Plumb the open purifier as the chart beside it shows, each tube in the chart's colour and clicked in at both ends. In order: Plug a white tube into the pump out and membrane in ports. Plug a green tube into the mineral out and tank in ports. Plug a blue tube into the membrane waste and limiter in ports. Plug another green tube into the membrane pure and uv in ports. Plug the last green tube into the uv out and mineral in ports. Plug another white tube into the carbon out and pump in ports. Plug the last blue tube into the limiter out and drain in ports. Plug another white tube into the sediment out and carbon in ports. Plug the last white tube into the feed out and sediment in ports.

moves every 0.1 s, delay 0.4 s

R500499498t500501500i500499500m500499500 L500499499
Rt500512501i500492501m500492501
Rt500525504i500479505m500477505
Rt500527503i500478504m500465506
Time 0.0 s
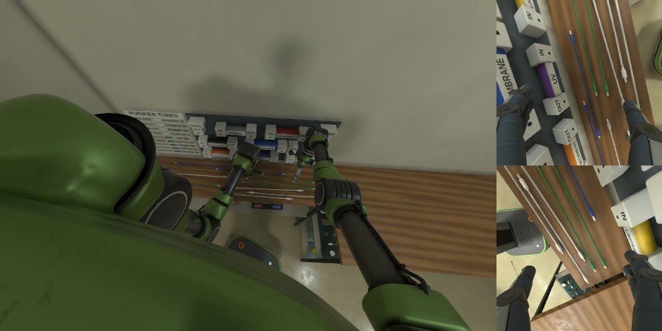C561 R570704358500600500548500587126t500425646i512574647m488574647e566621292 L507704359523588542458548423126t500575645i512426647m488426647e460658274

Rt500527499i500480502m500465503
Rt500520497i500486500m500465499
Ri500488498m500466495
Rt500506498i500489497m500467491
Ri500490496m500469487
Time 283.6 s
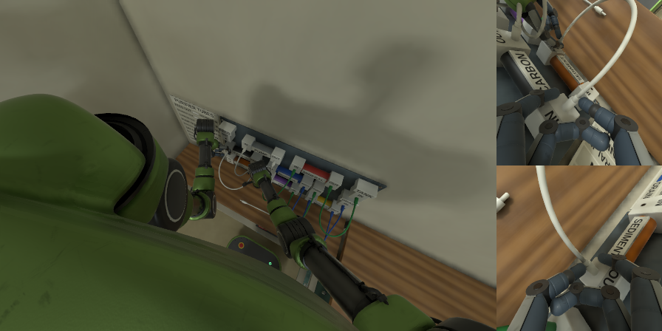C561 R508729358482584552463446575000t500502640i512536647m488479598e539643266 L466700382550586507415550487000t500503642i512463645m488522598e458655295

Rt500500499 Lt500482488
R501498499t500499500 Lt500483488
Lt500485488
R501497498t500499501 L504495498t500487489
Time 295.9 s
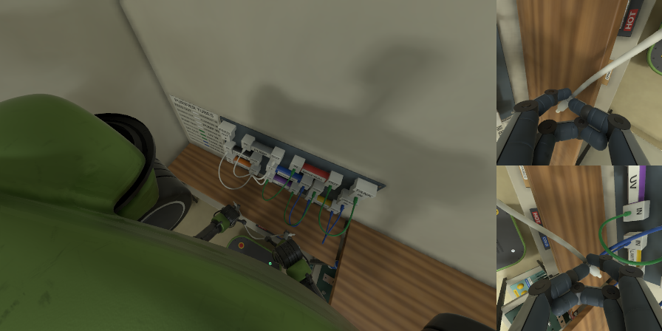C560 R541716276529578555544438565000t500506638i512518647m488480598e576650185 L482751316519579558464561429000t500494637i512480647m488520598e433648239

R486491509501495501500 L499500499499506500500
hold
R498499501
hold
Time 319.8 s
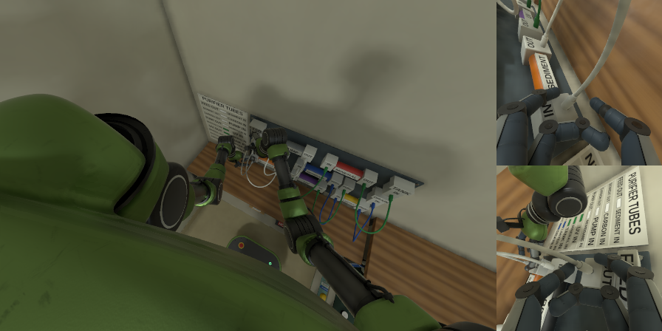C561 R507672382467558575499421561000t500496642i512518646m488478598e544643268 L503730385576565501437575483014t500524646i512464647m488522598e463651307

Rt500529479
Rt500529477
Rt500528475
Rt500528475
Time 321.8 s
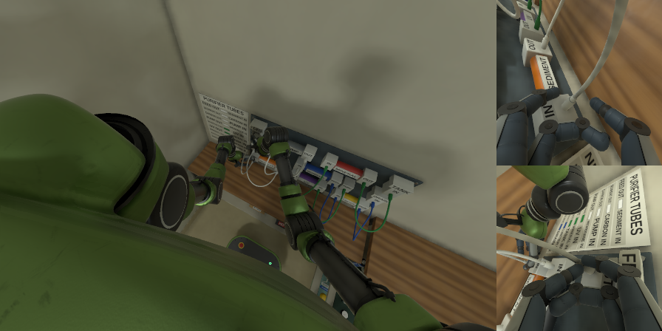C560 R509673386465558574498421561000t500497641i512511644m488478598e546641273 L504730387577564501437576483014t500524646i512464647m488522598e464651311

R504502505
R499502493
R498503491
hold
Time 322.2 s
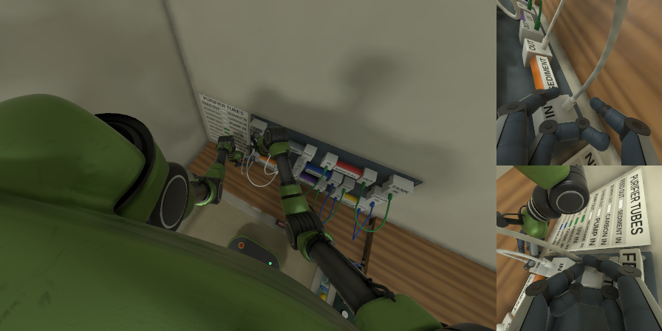C560 R509673385465558573497421561000t500499642i512513645m488479598e546641273 L504730387577564501437576483014t500524646i512464647m488522598e464651311

R500501497
R502499501
R502499502500501499500
Rt500514493
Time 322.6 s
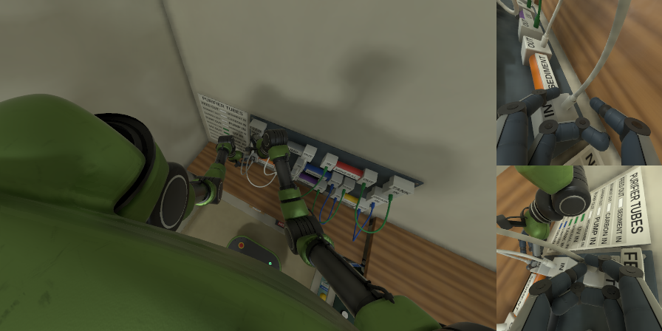C561 R507673381466557575499420561000t500503641i512517645m488480599e544643266 L503731386576565500436575483014t500524646i512464647m488522598e463651307

hold
hold
Rt500500499i500495496
Rt500479502i500519500
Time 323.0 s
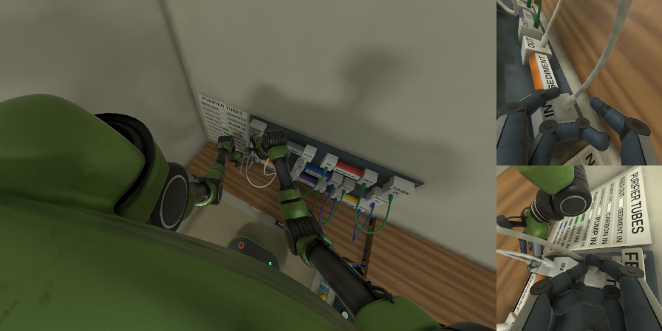C561 R508673382467558575498420561000t500504642i512517646m488481599e545643268 L503730386576565501437575483014t500524646i512464647m488522598e463651308

Rt500482499i500518499
Rt500482499i500520500
Rt500485501i500515500
Rt500491504i500505501
Rt500494504i500500502
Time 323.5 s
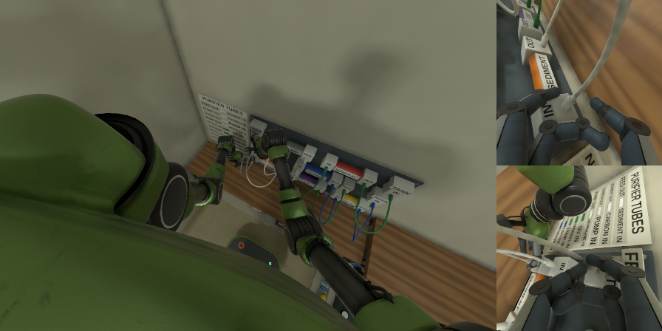C561 R508673382467558575499420560000t500495642i512523645m488479598e544643268 L503730386576565501437575483014t500524646i512464647m488522598e463651308

Ri500497501
Rt500499501i500497501
hold
Rt500499500
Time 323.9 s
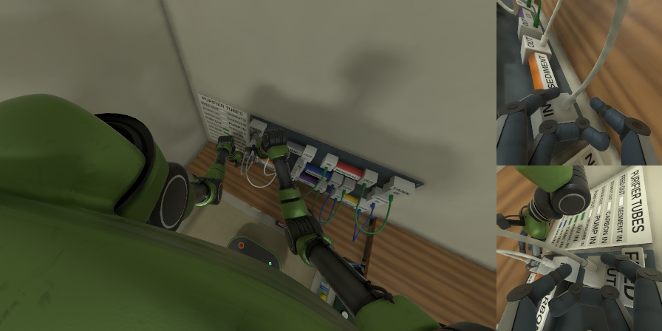C561 R508673382468558575499420561014t500478645i512539646m488478598e544643267 L503730385576565501437575483014t500524646i512464647m488522598e463651307

hold
hold
R500496500
R499494502
R499493502
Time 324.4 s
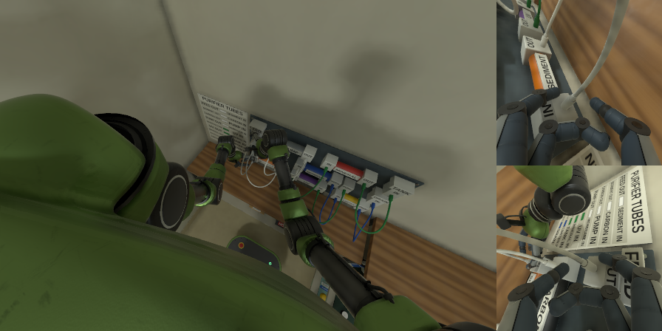C561 R508673382468558575499420561014t500476645i512536647m488478598e544643267 L503730385576565501437575483014t500524646i512464647m488522598e463651307

hold
hold
R500498499
hold
hold
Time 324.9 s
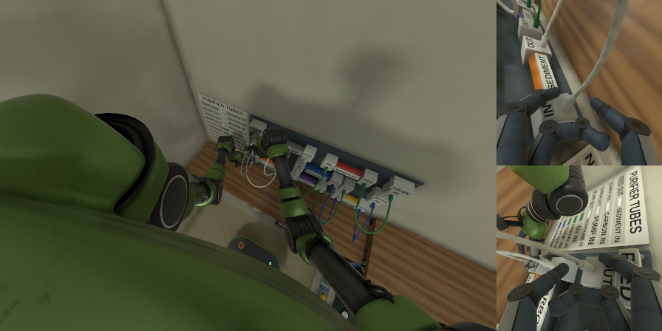C561 R508672383468558575499421561014t500476645i512536647m488478598e544642268 L503730385576565500437575483014t500524646i512464647m488522598e463651307

Rt500519498i500482500
Rt500528493i500476496
Ri500473493
Rt500518493i500475491
Rt500522489i500477490
Rt500528484i500476488
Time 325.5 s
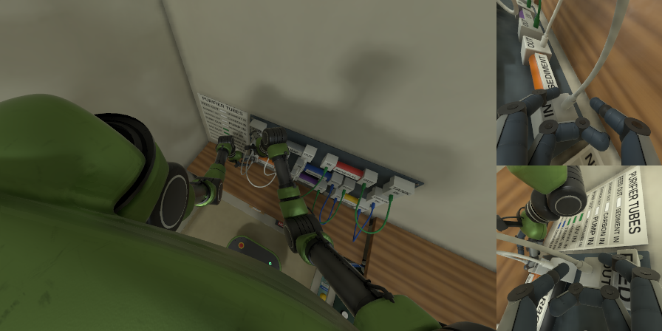C561 R508672383468558575499421561000t500490644i512524647m488478598e544642268 L503730385576565501437575483014t500524646i512464647m488522598e463651307

Rt500530480i500475486
Rt500530478
hold
Rt500528479i500473485
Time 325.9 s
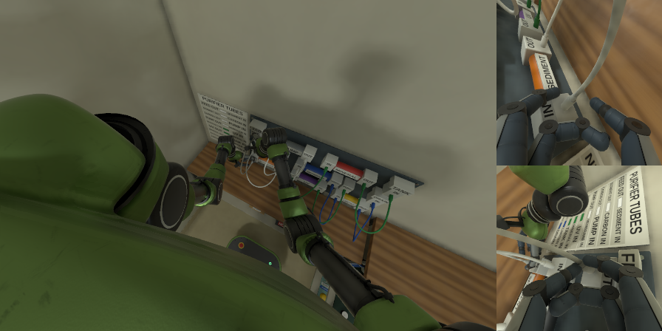C561 R508672382467558575499421561000t500496643i512513643m488478598e544642268 L503730386576565501437575483014t500524646i512464647m488522598e463651307

hold
hold
R502498504
R503499505
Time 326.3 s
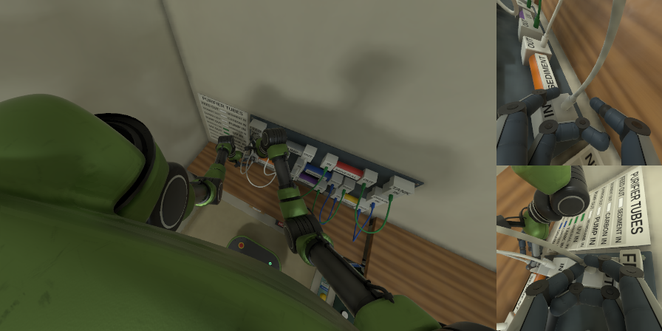C561 R507673382467558574499421561000t500499642i512515644m488479598e544643268 L503730386576565501437575483014t500524646i512464647m488522598e463651308

R505500508
R507500510
R508500513
R510500516
R511499519
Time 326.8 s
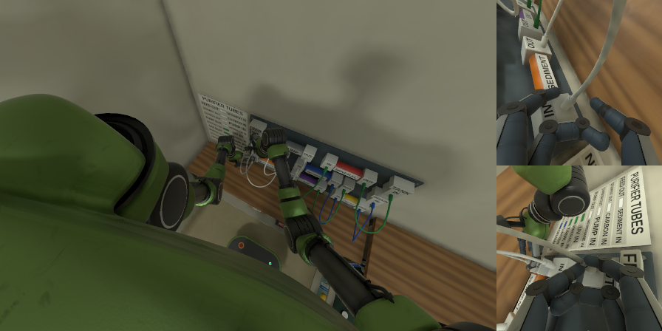C560 R508673383467558574498421561000t500500642i512515643m488479598e544642269 L503730386576564501437575483014t500524646i512464647m488522598e463651308

R513499520
R512498520
R510499518
hold
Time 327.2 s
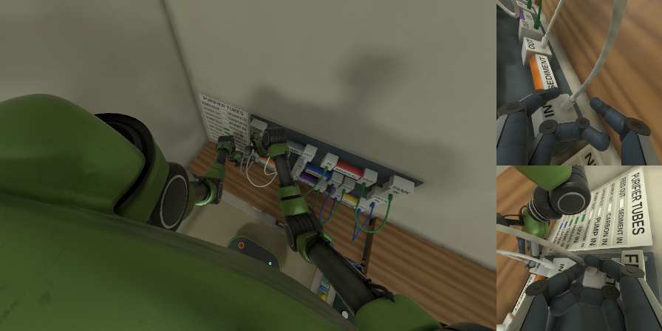C560 R509673385466558574498421561000t500500641i512515643m488479598e545642272 L504730387577564501437575483014t500524646i512464647m488522598e464651310

hold
hold
R504500504
R499500493
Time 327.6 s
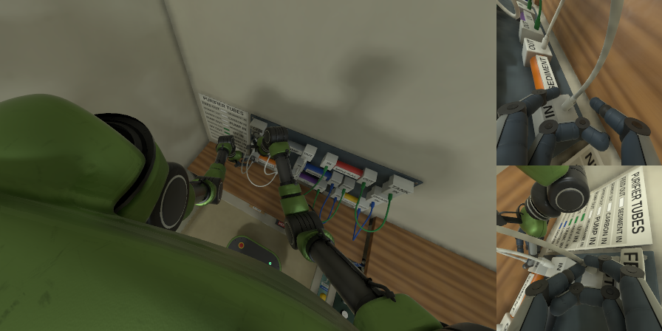C560 R509673386466558574497421561000t500499641i512515643m488479598e546641273 L504730387577564501437575483014t500524646i512464647m488522598e464651310

R498501491
R498500492
R500499496
R501498500
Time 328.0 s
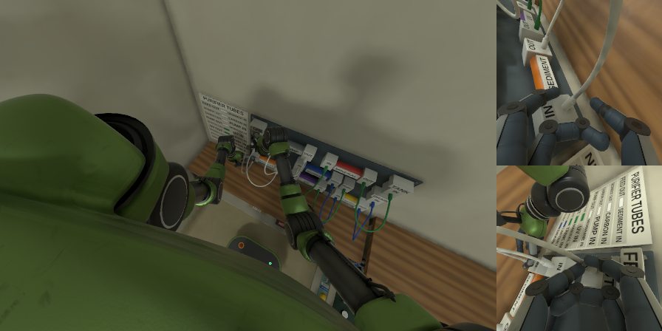C560 R509673385467558575498420560000t500500641i512515643m488479598e545642271 L504730387576564501437575483014t500524646i512464647m488522598e464651309

hold
R501498501
hold
R501498500
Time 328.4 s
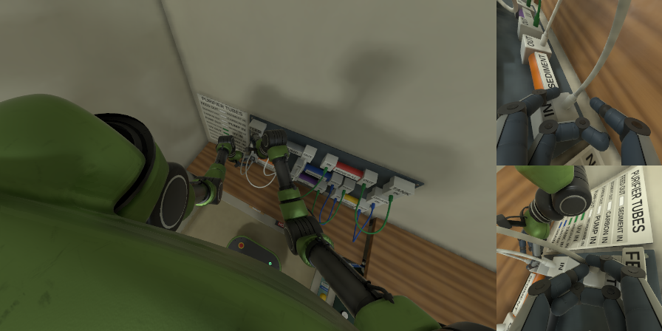C561 R508674382467558575499420561000t500505639i512517644m488480598e544643267 L503730385576565500436575483014t500524646i512464647m488522598e463651307

R501498500
hold
Rt500505497i500491495
Rt500472507i500518500
Rt500471508i500517499
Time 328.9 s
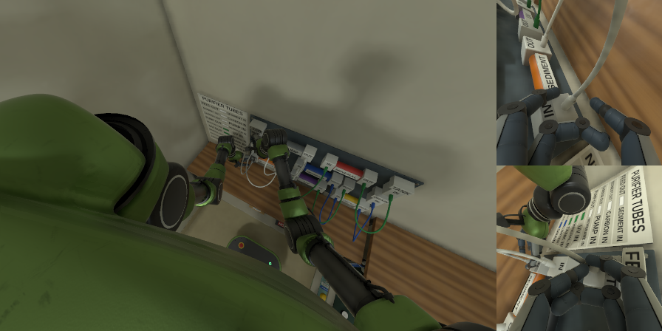C561 R508674382467558575499421561000t500505639i512517644m488480598e544643268 L503730386576565501437575483014t500524646i512464647m488522598e463651307

Rt500468507i500518499
Rt500476503i500517500
Rt500493500i500507502
Rt500503499i500501503
Rt500508499
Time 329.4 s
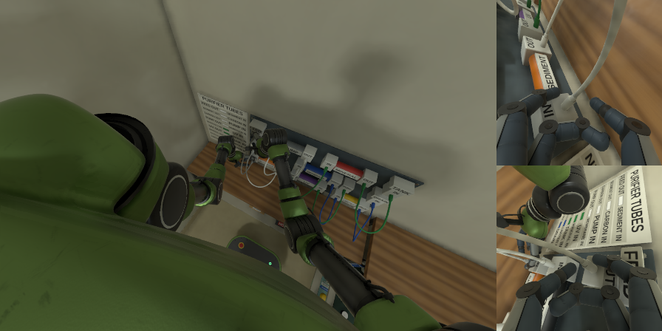C561 R508673383467558575499420561009t500479646i512532644m488478598e544642268 L503730385576565500436575483014t500524646i512464647m488522598e463651307

hold
Ri500498501
hold
hold
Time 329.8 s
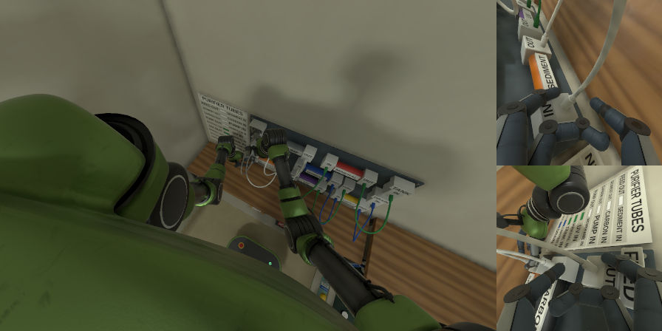C561 R508673383468558575499420561018t500473646i512538646m488478598e544643268 L503730385576565501437575483014t500524646i512464647m488522598e463651307

R503497493 L496494497
R505495486 L492490494
R504493477 L485486487
R500493469 L481486480
R492494462 L477488471
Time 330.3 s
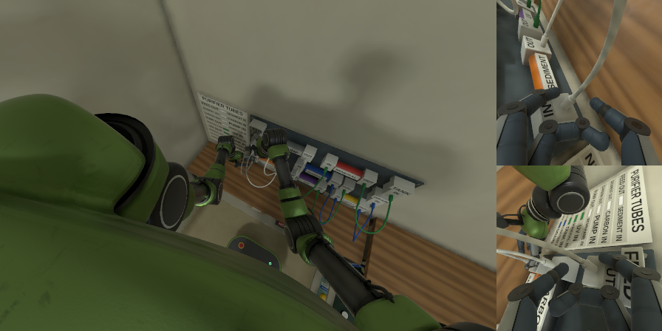C561 R508673382468558575499420561014t500476646i512536647m488478598e544643268 L503730385576565500437575483014t500524646i512464647m488522598e463651307

R485496456 L475492462
R480498452 L474495455
R476498450 L474498452
R475499451 L474499452
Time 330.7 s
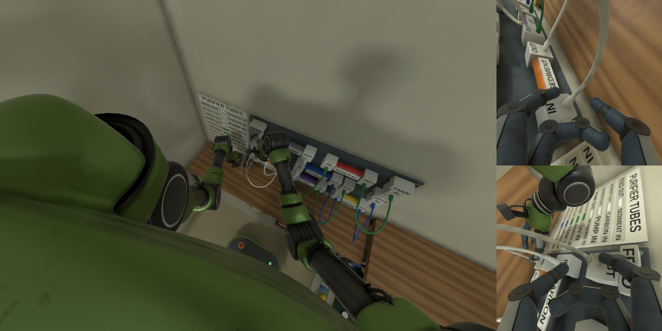C561 R508671373468558575499420561014t500476646i512536647m488478598e545647261 L496726379576565501436575483014t500524646i512464647m488522598e461653300

R475499453 L475499453
R478500458 L478499457
R481500464 L481499464
R487499475 L487499474
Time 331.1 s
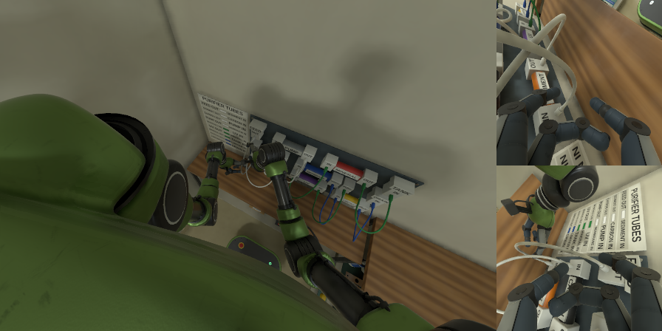C561 R502671360468558575499420561014t500476646i512536647m488478598e545651251 L489725367576565501436575483014t500524646i512464647m488522598e459657285

hold
R497499493
hold
hold
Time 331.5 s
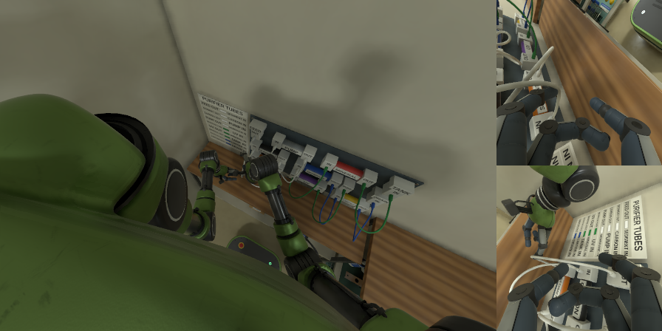C561 R495671349468558575499420561014t500476646i512536647m488478598e545654243 L483725357576565502437575482017t500524646i512458647m488522598e458658274

hold
hold
hold
R500498497
L500500496
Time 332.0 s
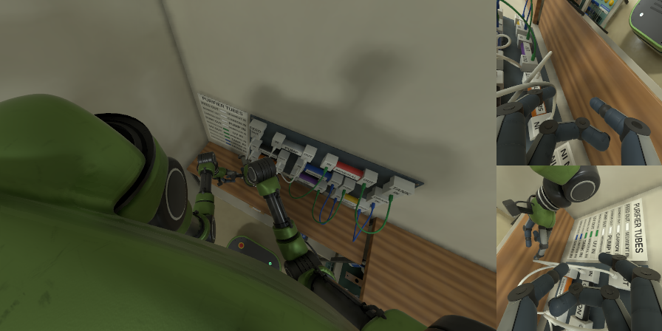C561 R494671347468558575499421561014t500476646i512536647m488478598e545654241 L482725355576565501437575482017t500524646i512458647m488522598e459658273

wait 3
B496500500
B484500500
B467500500
B454501501
B448501501
B450500501
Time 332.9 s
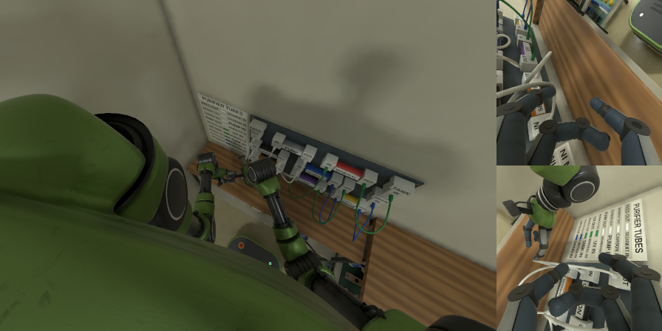C561 R494671346467558575499421561014t500476646i512536647m488478598e544654239 L481726354576565502436575481018t500524646i512456647m488522598e457658271

B459500500
B476500500
hold
hold
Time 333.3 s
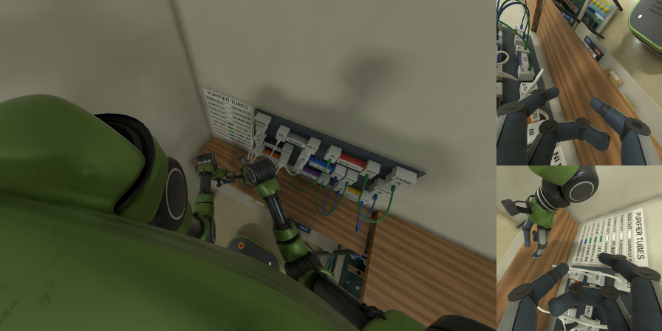C560 R494670347468557575498420560014t500476646i512536647m488478598e544654239 L482725354576564501437575483014t500524646i512464647m488522598e458658270

hold
hold
hold
hold
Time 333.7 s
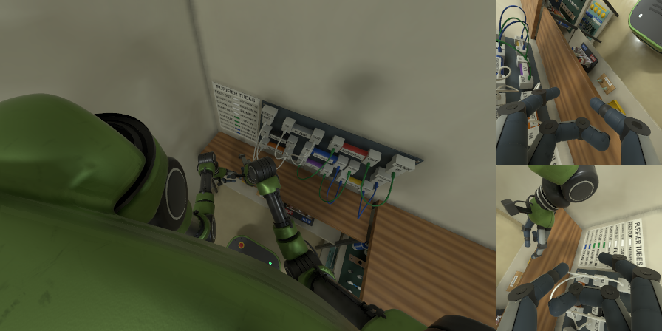C560 R496671349468557575499420560014t500476646i512536647m488478598e547654245 L483725356577564501437576483014t500524646i512464647m488522598e460658277

hold
hold
hold
hold
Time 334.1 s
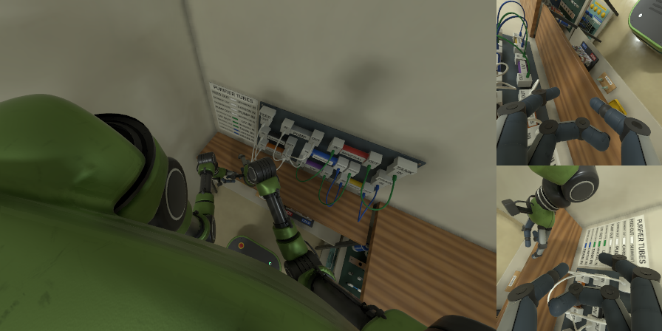C561 R494671347467558575499421561014t500476646i512536647m488478598e544654241 L482725354576565500436575483014t500524646i512464647m488522598e458658272

hold
hold
hold
hold
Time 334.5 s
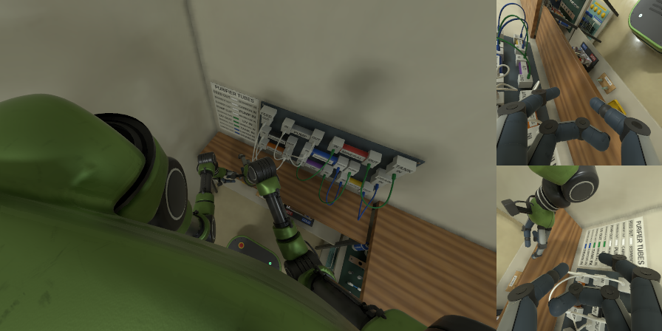C561 R495671348468558575499421561014t500476646i512536647m488478598e545654242 L482725355576565500437575483014t500524646i512464647m488522598e459658273

hold
hold
hold
hold
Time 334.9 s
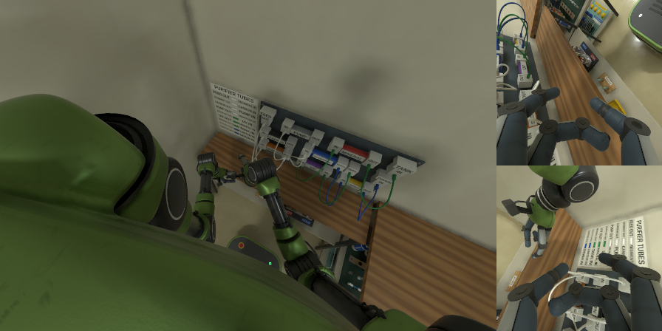C561 R494671348468558575499420561014t500476646i512536647m488478598e545654242 L482725355576565501437575483014t500524646i512464647m488522598e459658273

hold
hold
hold
hold
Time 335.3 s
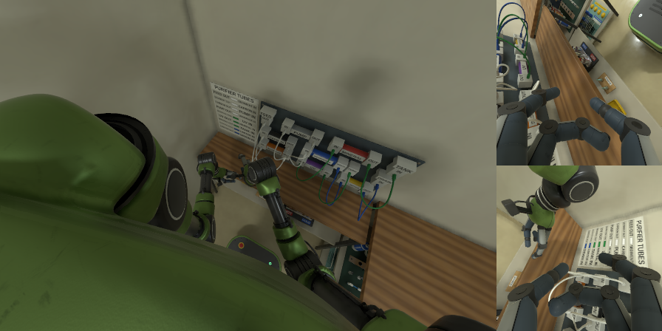C561 R495671348468558575499421561014t500476646i512536647m488478598e545654242 L482725355576565500436575483014t500524646i512464647m488522598e459658273

hold
hold
hold
hold
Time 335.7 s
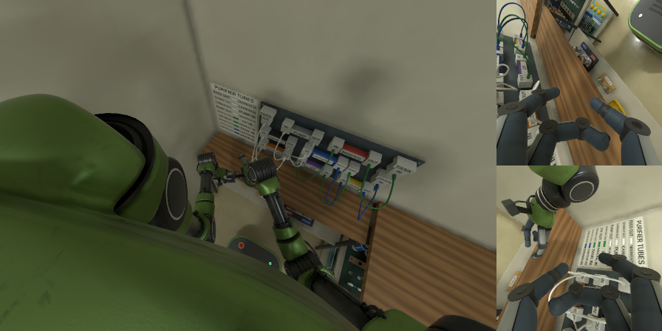C561 R495671348468558575499420561014t500476646i512536647m488478598e545654242 L482725355576565501437575483014t500524646i512464647m488522598e459658273

hold
hold
hold
hold
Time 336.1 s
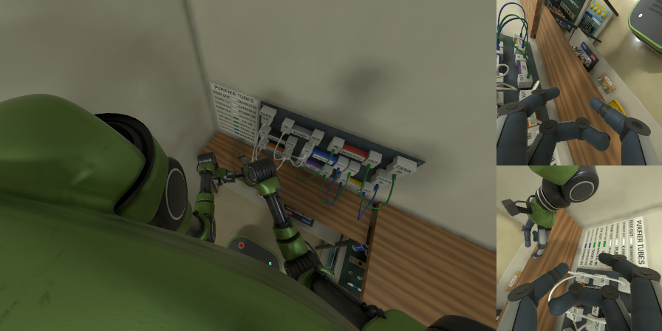C561 R495671348468558575499421561014t500476646i512536647m488478598e545654242 L482725355576565500437575483014t500524646i512464647m488522598e459658273

done
